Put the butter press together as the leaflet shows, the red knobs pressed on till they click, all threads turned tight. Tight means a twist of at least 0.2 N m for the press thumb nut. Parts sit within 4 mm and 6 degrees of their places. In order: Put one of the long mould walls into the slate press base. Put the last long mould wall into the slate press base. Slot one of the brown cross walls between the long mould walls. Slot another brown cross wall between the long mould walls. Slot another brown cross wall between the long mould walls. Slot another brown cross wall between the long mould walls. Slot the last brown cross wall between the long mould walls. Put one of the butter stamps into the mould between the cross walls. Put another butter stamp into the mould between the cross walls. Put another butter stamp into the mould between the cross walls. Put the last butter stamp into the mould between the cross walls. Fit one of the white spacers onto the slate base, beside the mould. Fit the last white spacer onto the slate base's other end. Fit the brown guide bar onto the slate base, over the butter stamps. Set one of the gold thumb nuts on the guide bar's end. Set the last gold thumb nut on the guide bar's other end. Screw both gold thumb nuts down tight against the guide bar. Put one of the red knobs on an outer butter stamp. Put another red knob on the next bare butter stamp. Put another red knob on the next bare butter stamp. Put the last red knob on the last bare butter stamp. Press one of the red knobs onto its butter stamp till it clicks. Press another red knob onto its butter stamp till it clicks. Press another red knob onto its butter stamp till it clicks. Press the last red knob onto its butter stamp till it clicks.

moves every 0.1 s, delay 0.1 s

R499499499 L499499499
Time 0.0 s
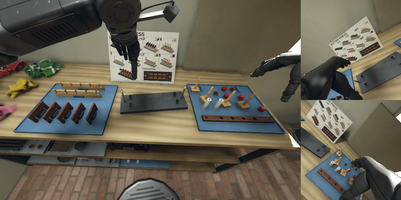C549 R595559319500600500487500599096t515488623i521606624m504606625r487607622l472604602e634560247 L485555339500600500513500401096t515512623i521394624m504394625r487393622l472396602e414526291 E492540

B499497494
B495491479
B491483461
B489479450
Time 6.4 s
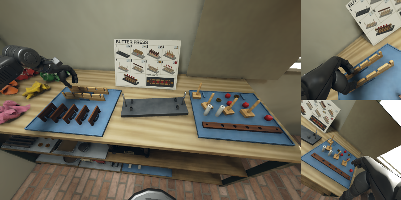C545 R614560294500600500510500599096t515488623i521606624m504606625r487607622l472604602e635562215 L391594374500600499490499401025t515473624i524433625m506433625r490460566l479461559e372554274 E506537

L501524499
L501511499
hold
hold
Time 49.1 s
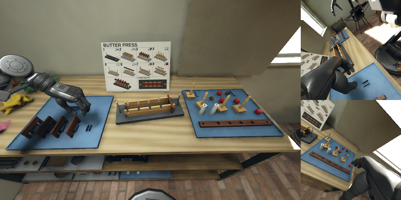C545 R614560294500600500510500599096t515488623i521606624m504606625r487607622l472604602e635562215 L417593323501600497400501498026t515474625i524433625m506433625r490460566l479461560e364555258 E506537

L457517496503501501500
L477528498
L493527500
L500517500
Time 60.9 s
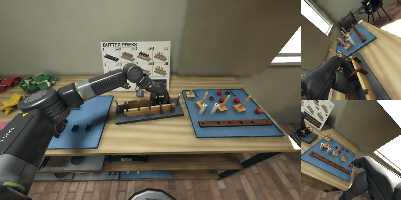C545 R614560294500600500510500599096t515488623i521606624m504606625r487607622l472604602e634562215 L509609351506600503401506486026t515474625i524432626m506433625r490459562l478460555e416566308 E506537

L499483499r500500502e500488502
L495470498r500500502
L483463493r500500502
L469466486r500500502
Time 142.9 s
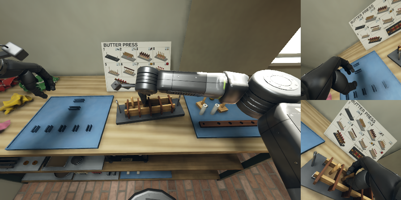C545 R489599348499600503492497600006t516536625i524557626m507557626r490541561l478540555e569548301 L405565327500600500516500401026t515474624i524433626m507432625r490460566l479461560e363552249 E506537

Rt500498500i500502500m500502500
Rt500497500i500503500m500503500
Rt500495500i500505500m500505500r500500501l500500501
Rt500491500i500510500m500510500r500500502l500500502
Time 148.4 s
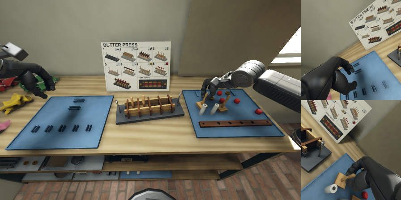C545 R569602357500600500475500597006t515533624i524552626m507555625r490540566l479539560e620556268 L404565327500600500516500401026t515474624i524433626m507432625r490460566l479461560e362552249 E506537

Rt501507499m499496499r500500497
R500498499i500499500r500500497l501500497
R500490499t500505499r500500497
R500478499l500501498
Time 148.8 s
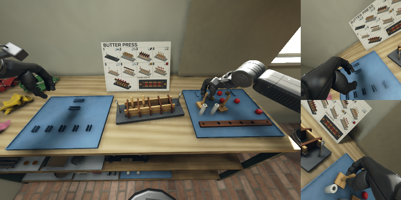C545 R569601357500600500475500597004t516535625i524555626m506554626r490540563l479539557e620556268 L404565327500600500516500401026t515474624i524433626m507432625r490460566l479461560e362552249 E506537

R498463499
R494453499
R485450498e493478508
R477453497
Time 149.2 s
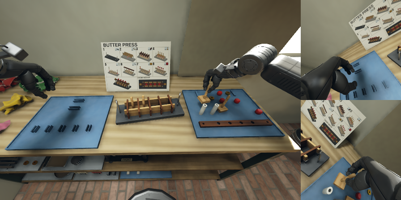C545 R567587357500600500475500597004t516535624i524554626m506554626r490540562l478540555e619552269 L404565327500600500516500401026t515474624i524433626m507432625r490460566l479461560e362552249 E506537

R467461496500501499500
R459469496500503500500
R452477495499504500500
R450484495499505500500e473484523
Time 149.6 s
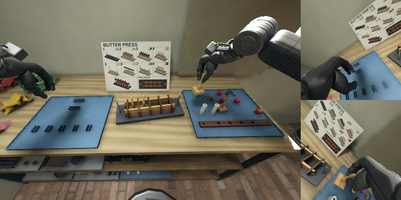C545 R553572355500600500478500597004t516535624i524554626m506554626r490540561l478540555e614543275 L404565327500600500516500401026t515474624i524433626m507432625r490460566l479461560e362551249 E506537

R448490494499505500500e470484523
R449495494500505501500t498504499i499497499r500501499e469488522
R449498494500504501500e468491521
R448500495499504501500e463492522
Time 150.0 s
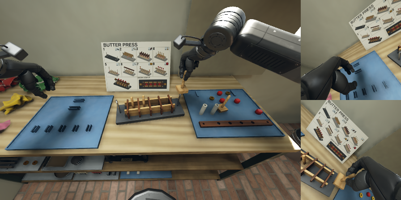C545 R529569353499600499485501599004t515534624i524554625m506554626r490541561l478540555e599537287 L404565327500600500516500401026t515474624i524433626m507432625r490460566l479461560e363551249 E506537

R448501495499505500500e460492521
R450505495500505500500e460496519
R456514494e465502516
R464523495500501501500e471507513
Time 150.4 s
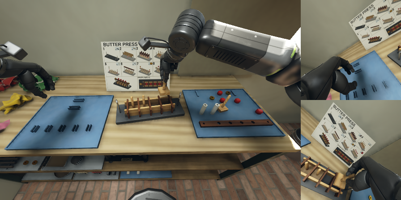C546 R508571351499600498491502600004t514534625i524553625m506554626r490541561l478540555e583535294 L404565327500600500516500401026t515474624i524433626m507432625r490460566l479461560e363551249 E506537

R480531497e486513508
R493531498
R501522499
R501508499
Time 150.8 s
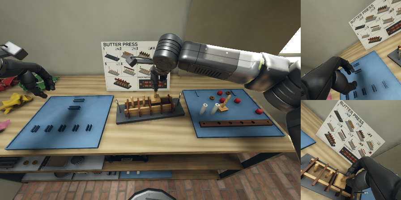C546 R503583351499600497491502600004t514534625i524553625m506554626r490541561l478540555e580540297 L405565327500600500516500401026t515474624i524433626m507432625r490460566l479461560e363551249 E506537

hold
hold
R501499499
hold
hold
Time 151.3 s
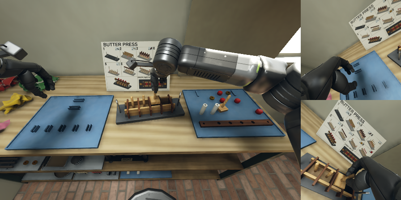C546 R503584351499600498491502600004t514534625i524553625m506554626r490541561l478540555e580540297 L404565327500600500516500401026t515474624i524433626m507432625r490460566l479461560e363551249 E506537

hold
R501500498501502499500
R501502498501504499500t501505499i500499500
R501504499
R501505499
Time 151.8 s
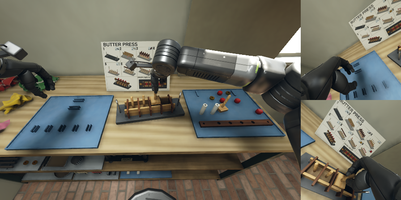C546 R503585351499600498494502600004t515534625i524554626m506554626r490541561l478540555e579541297 L404565327500600500516500401026t515474624i524433626m507432625r490460566l479461560e363551249 E506537

R501506499
R501506499
R501505499
R501503499
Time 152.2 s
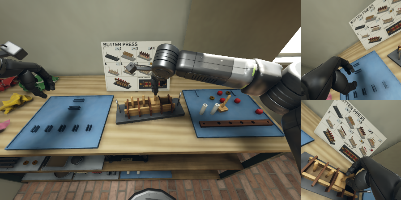C546 R503587351499600498494502600004t515535625i524554626m506554626r490541561l478540555e579542297 L404565327500600500516500401026t515474624i524433626m507432625r490460566l479461560e363551249 E506537

hold
hold
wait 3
R501507499i499498499
R501516499
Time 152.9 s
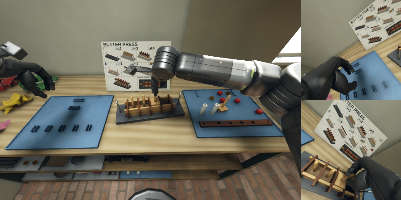C546 R503589351499600498494502600004t515535625i524554626m506554626r490541561l478540555e580543297 L404565327500600500516500401026t515474624i524433626m507432625r490460566l479461560e363551249 E506537

R501522499
R500519499
R500513498e498504501
R500506498t500503499m500498499
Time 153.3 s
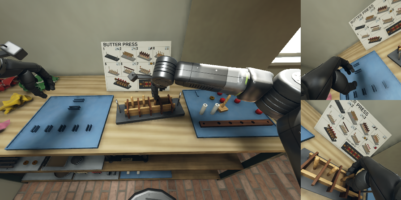C546 R503597351499600498494502600004t515535625i524554625m506554626r490541561l478540555e579547298 L404565327500600500516500401026t515474624i524433626m507432625r490460566l479461560e363551249 E506537

R501502499t500501500i500499500m500499500
Rt500499500i500501500m500501500
R502501500t500499500i500502500m500502500
Rt500498500i500503500m500503500
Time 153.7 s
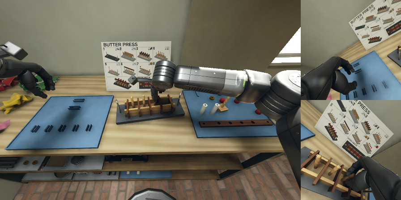C545 R503598351499600498494502600006t515533625i524554626m506555626r490541561l478540555e580547298 L404565327500600500516500401026t515474624i524433626m507432625r490460566l479461560e363551249 E506537

Rt500498500i500503500m500503500
Rt500495500i500507500m500507500r500500501l500500501
Rt500491500i500512500m500512500r500500502l500500502
Rl501499503
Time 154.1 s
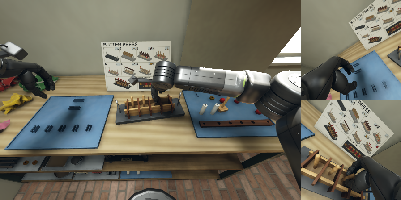C546 R503599351499600498494502600013t515531625i524558625m506559626r490541561l478540556e580547298 L405565327500600500516500401026t515474624i524433626m507432625r490460566l479461560e363551249 E506537

Rt500496500i500506500r500500502
Rt500501500r500500502l500500502
Rr500500502l500500501
R500492499l500500501
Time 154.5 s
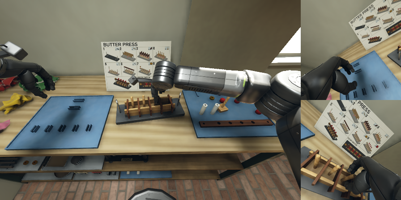C546 R503599351499600498494502600029t515525625i524568625m506569626r490541564l478539559e580547298 L404565327500600500516500401026t515474624i524433626m507432625r490460566l479461560e363551249 E506537

R500482499t500500499r500499501
R501474499r500499501
R502471498
R511469499m501499499
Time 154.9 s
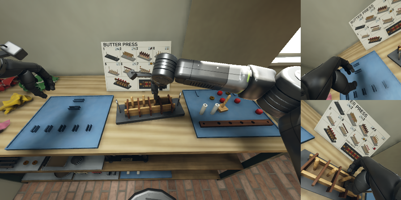C546 R503590351499600499494501600028t515525624i524568625m506569626r490540566l478539559e580543297 L404565327500600500516500401026t515474624i524433626m507432625r490460566l479461560e363551249 E506537

R526467499
R542471499e531486485
R553480499e539490480
R558489499500499500500
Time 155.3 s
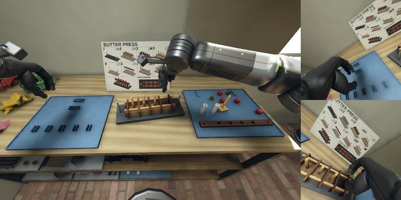C545 R518579351499600499494501600028t515525624i524568625m507568625r490540566l478539559e591538292 L405565327500600500516500401026t515474624i524433626m507432625r490460566l479461560e363551249 E506537

R559494499500498500500
R558496499
R558497499500499500500
R558498499500498500500e534504470
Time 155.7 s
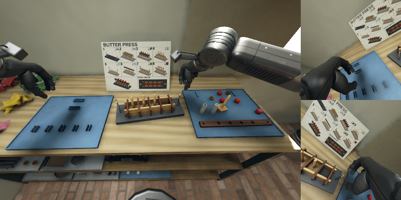C545 R541578351499600499492501600028t515525624i524568625m507568625r490540566l478539559e608541281 L404565327500600500516500401026t515474624i524433626m507432625r490460566l479461560e362551249 E506537

R558499498
R558499498501499499500
R559500499501499499500
R558501499500498500500
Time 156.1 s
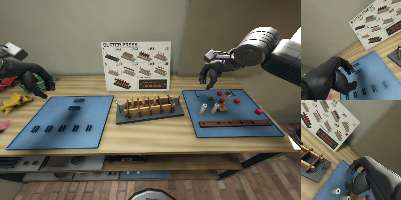C545 R565578351500600500490500600028t515525624i524568625m507568625r490540566l478539559e619544269 L404565327500600500516500401026t515474624i524433626m507432625r490460566l479461560e362552249 E506537

R559502499500498500500
R558504499e517506473
R557507499e514506476
R543517499e510508482
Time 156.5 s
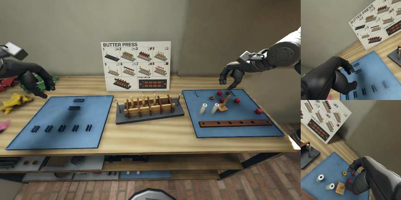C545 R588580351500600500488500599028t515525624i524568625m507568625r490540566l478539559e626547258 L404565327500600500516500401026t515474624i524433626m507432625r490460566l479461560e362551249 E506537

R523528499e506509489
R507527499e503510495
R501515499e502505496
R500504499501500500500e501502498
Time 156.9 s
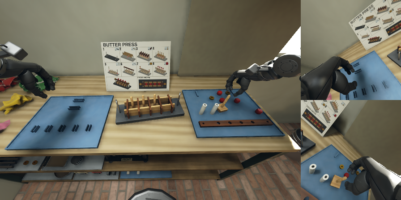C545 R594589350500600500488500599028t515525624i524568625m507568625r490540566l478539559e628550255 L404565327500600500516500401026t515474624i524433626m507432625r490460566l479461560e362551249 E506537

R500499499
hold
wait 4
R499499499
hold
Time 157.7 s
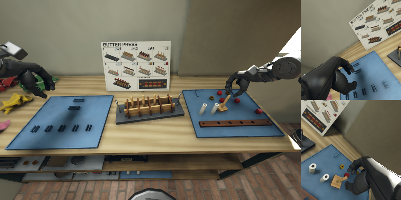C545 R594589350500600500488500599028t515525624i524568625m507568625r490540566l478539559e628550254 L404565327500600500516500401026t515474624i524433626m507432625r490460566l479461560e362551249 E506537

hold
hold
R500508499
R500518499
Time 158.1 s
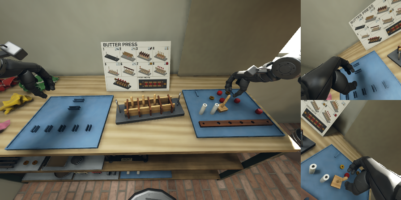C545 R594590351500600500488500599028t515525624i524568625m507568625r490540566l478539559e628551255 L404565327500600500516500401026t515474624i524433626m507432625r490460566l479461560e362551249 E506537

R500524499
R499523499t500502500i500497500m500498500
R499519499t500504500i500495500m500496500
R500514499i500495500m500496500
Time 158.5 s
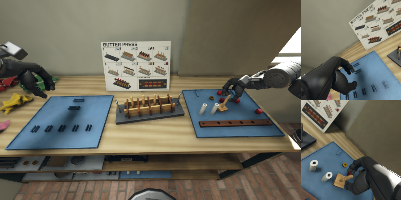C545 R594600350500600500488500599024t515527624i524566626m507566625r490540566l478539559e628554254 L404565327500600500516500401026t515474624i524433626m507432625r490460566l479461560e362551249 E506537

R501506499500499500500t500504500i500494500m500495500
Rt500503500i500494500m500495500
Rt500503500i500494500m500495500
Rt500503500i500494499m500495500
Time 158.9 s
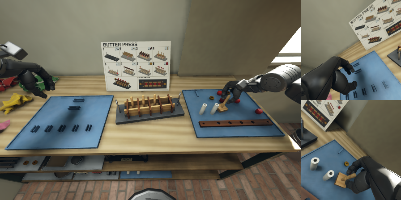C545 R594602350500600500487500599014t515531624i524558626m507560625r490540566l478539559e628555254 L404565327500600500516500401026t515474624i524433626m507432625r490460566l479461560e362551249 E506537

Rt500503500i500494499m500495500
Rt500504500i500495500m500495500
Rt500504500i500496500m500495500
Rt500501500i500501500m499499500
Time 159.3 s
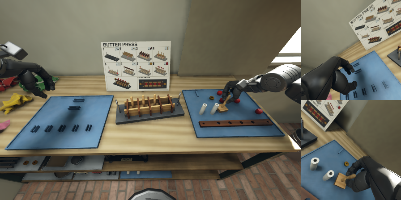C545 R594602350500600500487500599006t515533624i524552626m507555626r490540566l478539559e628555254 L404565327500600500516500401026t515474624i524433626m507432625r490460566l479461560e362551249 E506537

Rt500503498i499500499m499498498r500500498l500500498
Rr500500497
Rt500506499i500497500m500496499l501500497
R500494499r500501498l501501498
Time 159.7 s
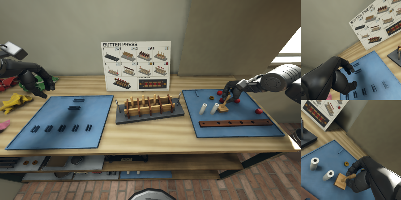C545 R594602350500600500487500599006t515534623i523553625m506555625r490540563l478539558e628555254 L404565327500600500516500401026t515474624i524433626m507432625r490460566l479461560e362551249 E506537

R500484499r500501498l501501498
R498470500i499498499m500496498
R496457500l500500499
R489450500e496483507
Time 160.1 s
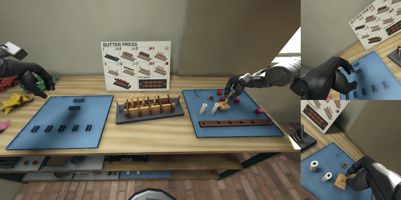C545 R593592351500600500487500599004t515534625i524552625m506555626r490541561l479540555e628552255 L404565327500600500516500401026t515474624i524433626m507432625r490460566l479461560e362551249 E506537

R481451499e493481512
R471457500e490481516
R461464500500501500500e487482520
R455473500
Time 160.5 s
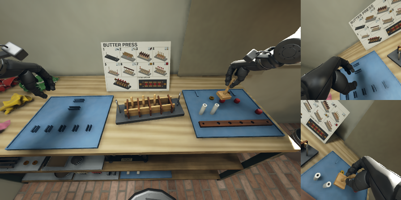C545 R582574351500600500488500599004t515534625i523552625m507555626r490541561l479540555e624545261 L404565327500600500516500401026t515474624i524433626m507432625r490460566l479461560e362552249 E506537

R451480500499502501500
R450485501499502501500
R448491501499502500500
R448495501500502500500e476487525
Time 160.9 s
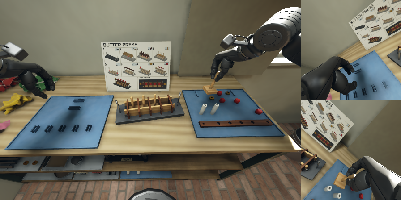C545 R564568352499600499490501600004t515534625i523552625m507555626r490541561l479540555e619541269 L404565327500600500516500401026t515474624i524433626m507432625r490460566l479461560e362552249 E506537

R447497501
R448499500500501501500
R447501500500502501500
R447502501
